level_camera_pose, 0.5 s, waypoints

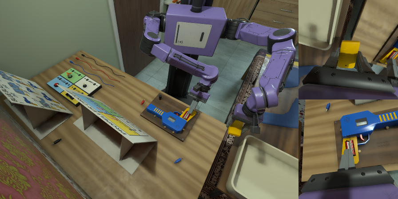R 229 657 457, -36 79 -50, -82 0 58, 0. L 397 597 329, 0 100 0, -89 0 45, 53. Base. Camera 707, 1 78 63, 100 -1 0
R557664364464579450418500558000 L599649332500600500411500545053 B500500500

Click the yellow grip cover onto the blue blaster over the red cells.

R556657365473581448411500545036 L599649332500600500411500545041
